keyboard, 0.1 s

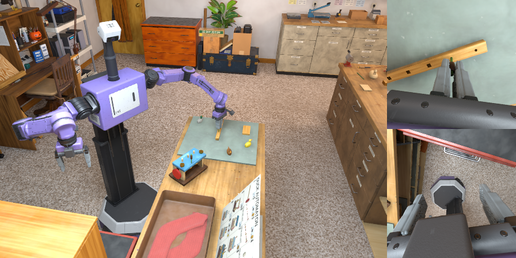R -499 797 917, 0 100 0, -97 0 -25, 94. L 160 1053 1594, 0 100 0, -68 0 -73, 11. Base. Camera 1130, 0 56 83, 100 1 0

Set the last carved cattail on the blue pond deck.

L> r10 x11
